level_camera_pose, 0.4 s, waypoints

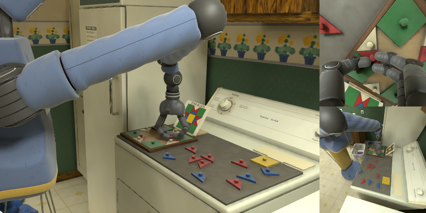R 58 495 1362, 0 100 1, -94 0 34, 4, tips 0 -15 158, 15 14 160, -15 9 159. Base. Camera 523, 0 25 97, 100 -1 0
R514624590500600501406500534004t500500500i500500500m500500500 B500500500

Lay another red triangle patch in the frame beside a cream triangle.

R515624590500600501406500533001t500502499i500498499
